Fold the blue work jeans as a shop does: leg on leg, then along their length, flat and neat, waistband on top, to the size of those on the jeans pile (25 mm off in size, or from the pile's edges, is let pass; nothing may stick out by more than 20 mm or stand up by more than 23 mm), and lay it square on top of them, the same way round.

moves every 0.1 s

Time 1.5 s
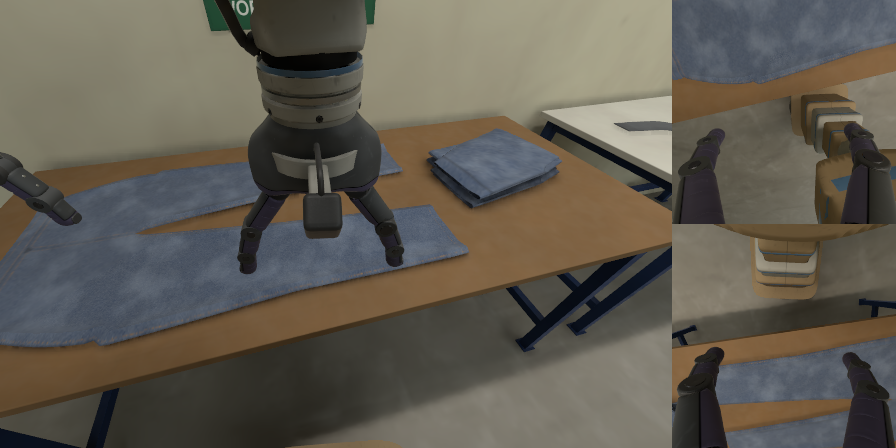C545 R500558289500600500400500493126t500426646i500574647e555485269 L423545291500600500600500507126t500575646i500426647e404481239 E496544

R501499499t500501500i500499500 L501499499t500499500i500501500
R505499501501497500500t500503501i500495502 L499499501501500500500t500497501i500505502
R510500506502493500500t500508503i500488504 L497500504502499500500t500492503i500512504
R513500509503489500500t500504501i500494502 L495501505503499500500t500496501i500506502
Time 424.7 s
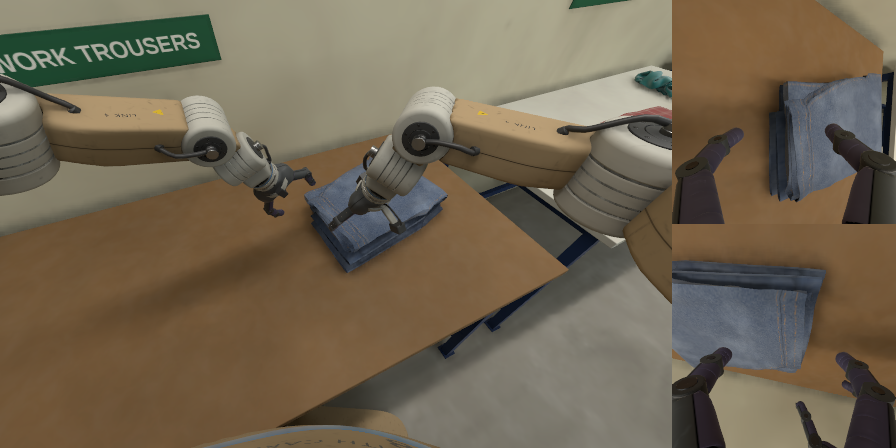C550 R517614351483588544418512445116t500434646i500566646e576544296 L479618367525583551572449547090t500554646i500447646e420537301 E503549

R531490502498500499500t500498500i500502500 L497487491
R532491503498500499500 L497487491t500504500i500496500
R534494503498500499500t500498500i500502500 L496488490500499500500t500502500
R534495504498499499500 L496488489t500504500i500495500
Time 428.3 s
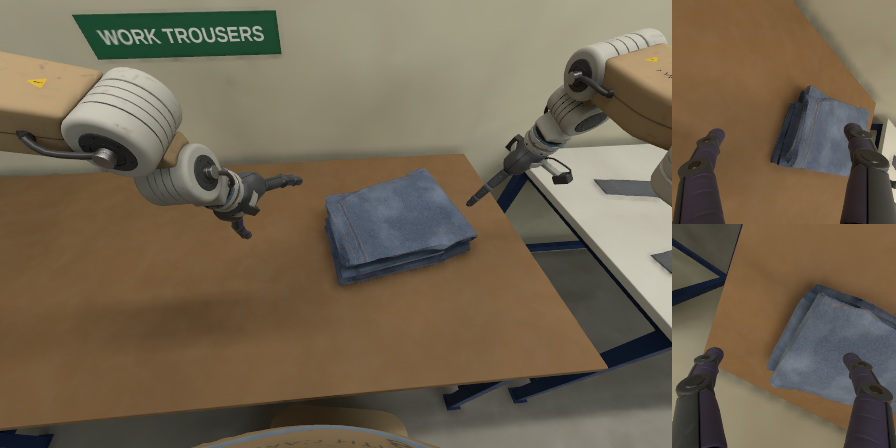C550 R595610369494595530420513442126t500425646i500574646e591537294 L472600340520580557569447549126t500575646i500426646e408522296 E503549

B512454554
B510463544
B507474530
B503488514
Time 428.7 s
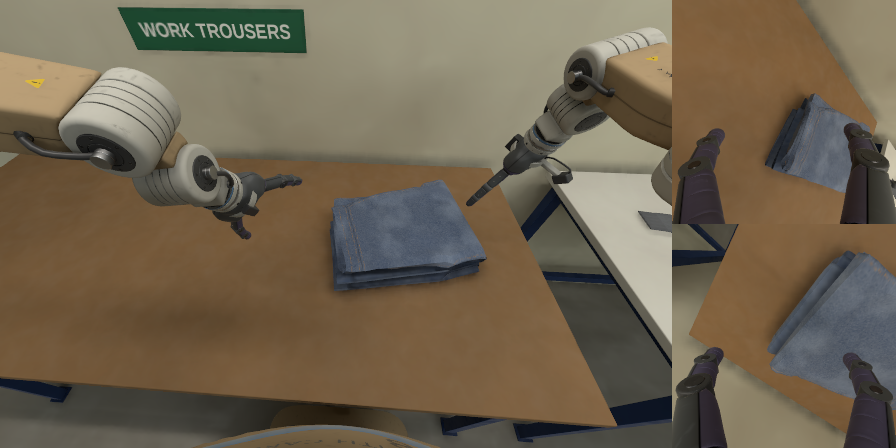C550 R595610369494595530420513442126t500425646i500574646e591537294 L471600340520580557569447550126t500575646i500426646e407522295 E503549

hold
hold
hold
hold
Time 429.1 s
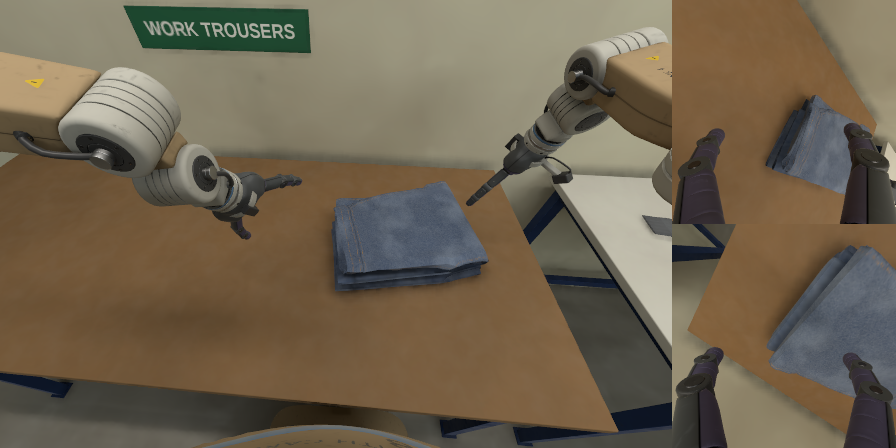C550 R595609369494595530420514442126t500425646i500574646e593537294 L472600340520580557569447550126t500575646i500426646e409522295 E503549

hold
hold
hold
R497498495 L500499499t500499500i500502500
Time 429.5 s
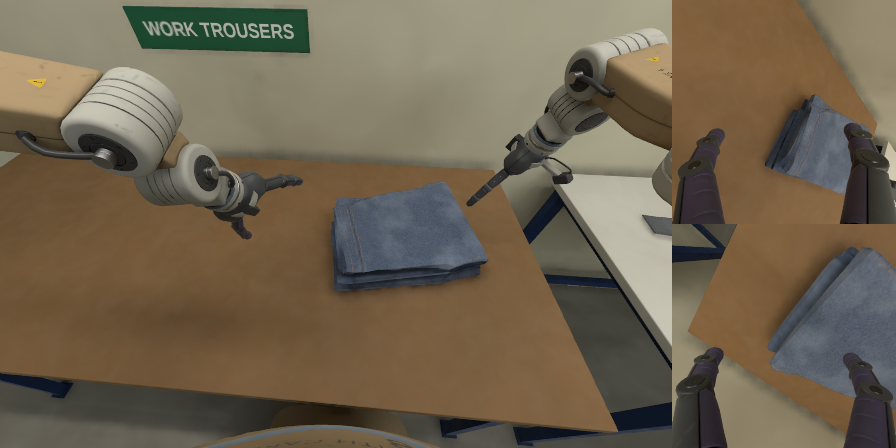C550 R595610369494595530420514442126t500425646i500574646e592537294 L472600340520580557569447550126t500575646i500426646e409522295 E503549

R491498494500502501500 L503501504500501501500t500497501i500505502
R484499493500503502500 L507503510t500490503i500515505
R479499491500504502500 L509504512501502502500t500495502i500509503
R476498490500504503500 L508505512501503502500t500485504i500524504
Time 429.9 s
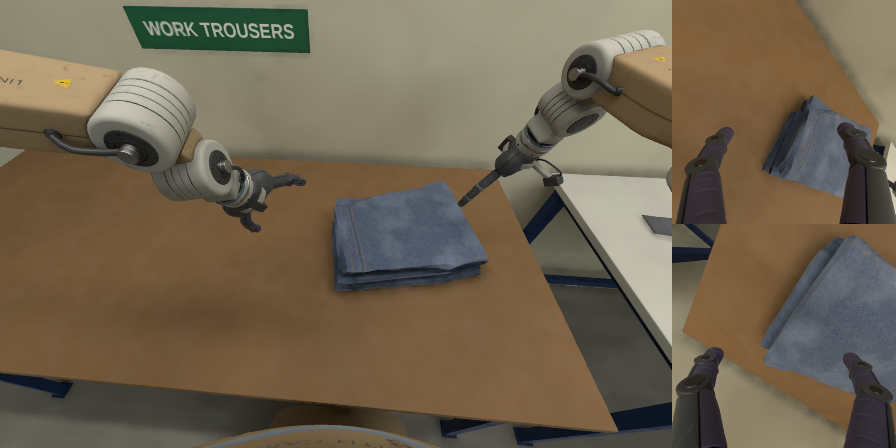C550 R590610367494595530417512445126t500425646i500574646e597537293 L475601344520580557571449548114t500567649i500436650e412523297 E503549

R474497490500504503500e505500499 L507506513501503503500t500502499i500496499
R472498491500505504500e500499499 L508507514501503503500t500493501i500511501
R471498491500505504500 L509507514501503503500t500507496i500489495
R470499491499505504500 L510508514502504502500t500499499i500499499
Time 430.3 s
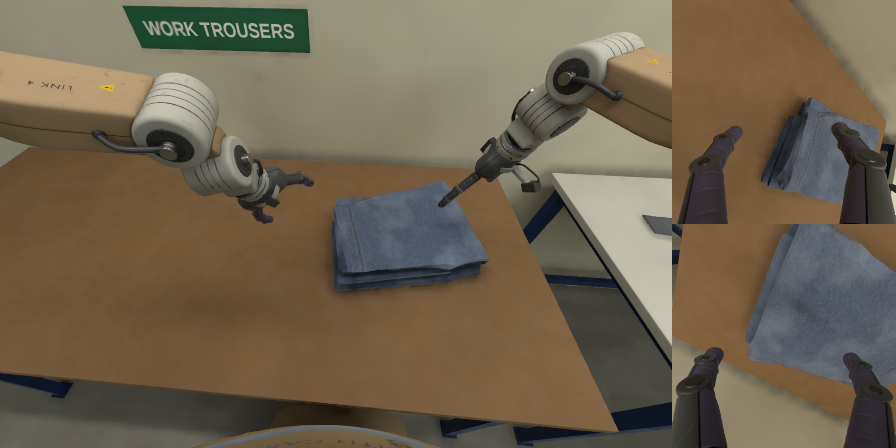C550 R580609365491595531414508450126t500425646i500574646e600537292 L478604349518580556575451545101t500562650i500444651e417526299 E503549

R469500491499505504500 L510508516502504502500t500485500i500519500
R469500491500505504500 L510509516502504503500t500497498i500497497
R468501491500506504500 L510510516502504503500i500493496
R468501491500506504500 L511510516502504503500t500496499i500500499
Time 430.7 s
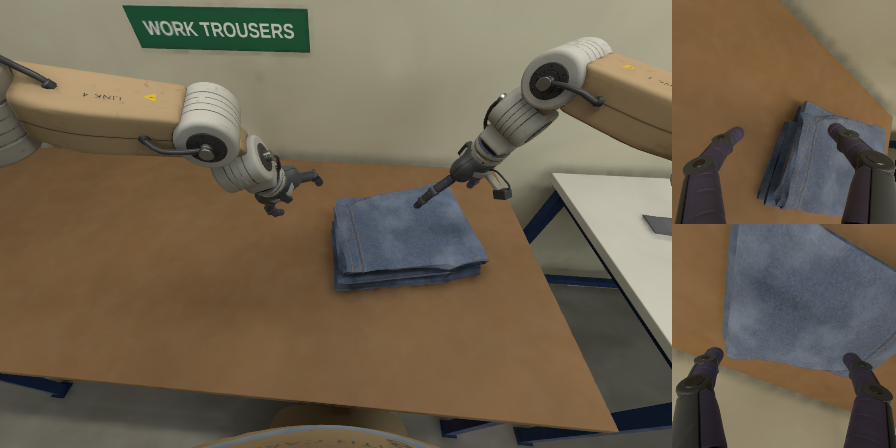C550 R564610361488594531409502459126t500425646i500574646e597539292 L483610358518580557580454538099t500559647i500444648e423530301 E503549

R467501491500505504500 L511510516502504503500t500481500i500523500
R467503492500506504500 L510510516502504503500t500495500i500506500
R467504493501506504500 L510511515502505502500t500507499i500492498
R468503493501505504500 L510511515502505502500t500508499i500489498
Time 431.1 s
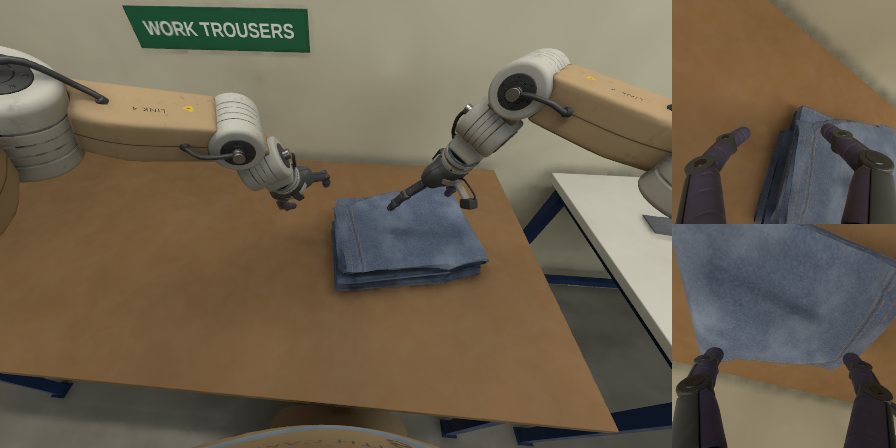C550 R550611358486593533406497467126t500425646i500574646e593542294 L488615366519580558584457532084t500552647i500451648e430534302 E503549

R467504493501505504500 L510513514502505503500t500503499
R468505494501506503500 L510513514502504502500t500497499
R471505495500506503500 L510512513502504502500t500498500i500502500
R470506495500505503500 L510513512502505502500t500497500i500504500
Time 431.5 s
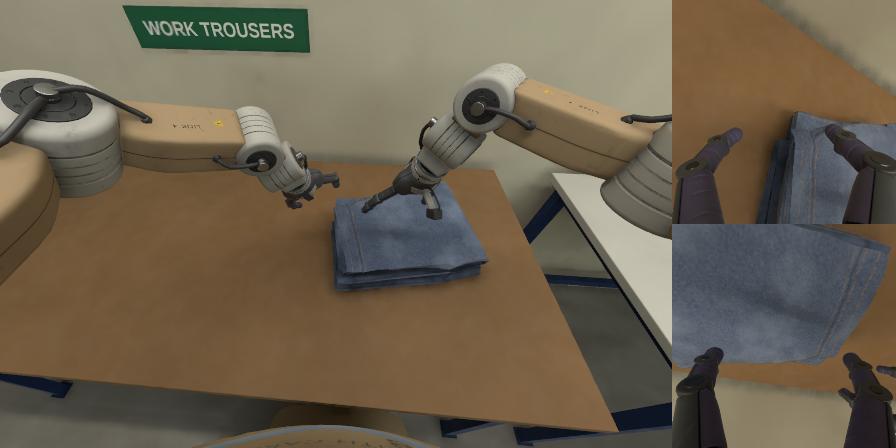C550 R536614356484592535403493475126t500425646i500574646e585545295 L492621372519579558588460525090t500553646i500446647e438540303 E503549

R471506496501505503500 L509513511503505501500t500490500i500513500
R472507497501505503500 L507513510503504501500t500497500i500504500
R470509497501505502500 L508513510502504501500t500496500i500508500
R471511497501505502500 L508514509502505501500t500487499i500522497
